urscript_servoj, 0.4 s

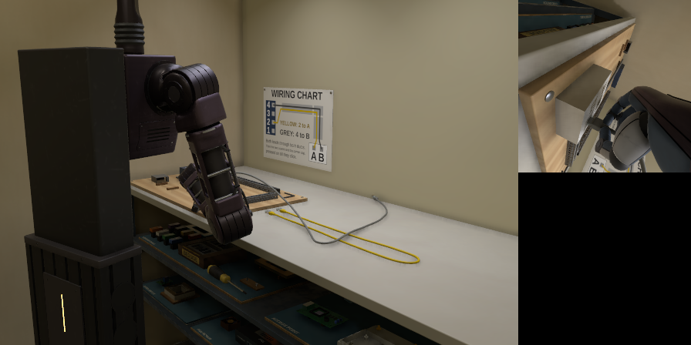R joints 10 13 -59 114 -33 -55 -25, 436 66 913, 87 -27 -42, 30 96 -1, 0, tips 14 36 89, 15 53 93, 6 37 53, -8 34 48, -18 34 43. Torso joints 737. Base. Camera -735 -927 1287, 79 58 -20, 59 -81 0
servoj([0.1772, 0.2273, -1.0294, 1.9922, -0.5761, -0.9607, -0.4335])
rq_move(255)
set_thumb([0.014, 0.036, 0.089])
set_index([0.015, 0.053, 0.093])
set_middle([0.006, 0.037, 0.053])
set_ring([-0.008, 0.034, 0.048])
set_little([-0.018, 0.034, 0.043])
set_torso([0.737])
set_base([0.000, 0.000, 0.0000])

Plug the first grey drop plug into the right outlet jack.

servoj([0.1790, 0.2269, -1.0293, 1.9905, -0.5725, -0.9603, -0.4335])
set_thumb([0.020, 0.058, 0.068])
set_index([0.023, 0.020, 0.065])
set_ring([-0.008, 0.035, 0.047])
set_base([0.000, 0.000, 0.0001])
